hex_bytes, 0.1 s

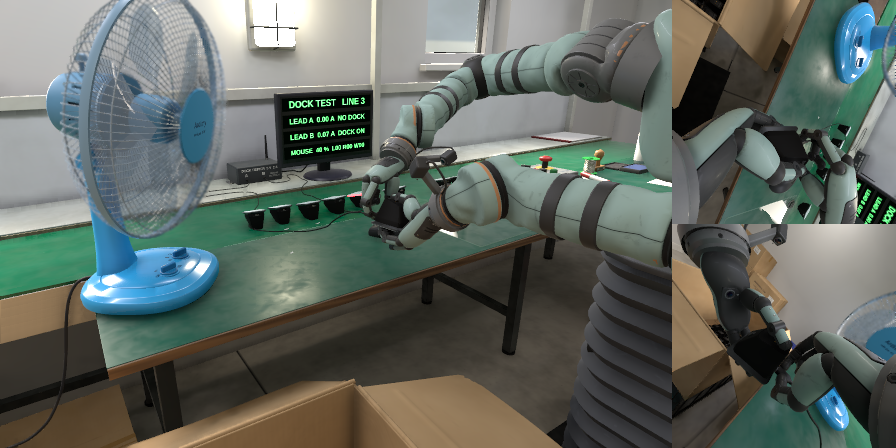R 63 241 694, -15 95 -27, -67 -30 -68, 1, tips 13 29 90, 15 48 92, 5 38 52. L 86 224 678, -36 -5 93, 30 -95 6, 38, tips 13 -14 104, 18 -65 105, 3 -64 105. Camera 1118, 0 33 94, 100 1 0

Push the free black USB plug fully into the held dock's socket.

7FC7FC7EB800800800FFF800800800800800800800800800800800800800800800B70800800800800800800800800800
